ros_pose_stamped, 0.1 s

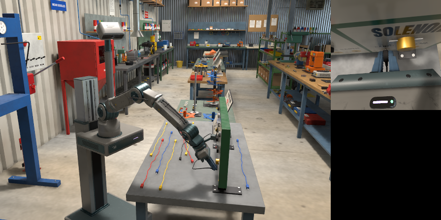R 820 18 89, 51 27 -82, 47 -88 0, 12. Base. Camera 1412 -1194 773, -58 77 -28, 80 60 0
pose: {position: {x: 0.8202, y: 0.0182, z: 0.0891}, orientation: {x: -0.925, y: -0.230, z: -0.293, w: 0.075}}
gripper: {position: 0.0119}
base: {forward: 0.0000, left: 0.0000, turn_left: 0.000}

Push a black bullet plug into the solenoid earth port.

pose: {position: {x: 0.8241, y: 0.0213, z: 0.0879}, orientation: {x: -0.924, y: -0.231, z: -0.297, w: 0.073}}
gripper: {position: 0.0000}
